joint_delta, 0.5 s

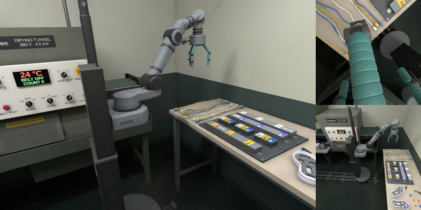R joints -5 -6 28 43 -54 140 -43, 585 90 1219, 0 0 -100, 0 -100 0, 128. Torso joints 792. Base. Camera -156 -870 1385, 39 85 -34, 90 -43 -5

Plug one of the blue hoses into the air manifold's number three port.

R499499497503501497503500 B613501499
